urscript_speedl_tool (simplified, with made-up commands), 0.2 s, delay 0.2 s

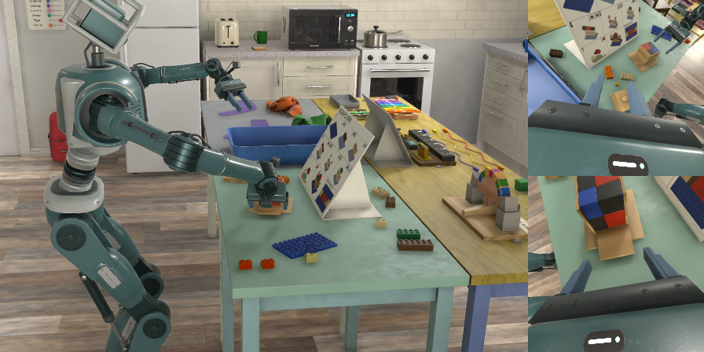R 20 745 1901, 6 71 71, 100 1 -9, 93. L -68 547 2378, 56 56 -60, -73 0 -68, 42. Base. Camera 797, 0 32 95, 100 -1 0

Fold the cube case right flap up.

right: speedl(in_tool([-0.002, -0.002, 0.065, 0.00, 0.00, 0.00]), a=5)
right: rq_move(40)
left: speedl(in_tool([0.000, 0.000, 0.000, 0.00, 0.00, 0.00]), a=5)
left: rq_move(157)
set_base([0.000, 0.000, 0.00])
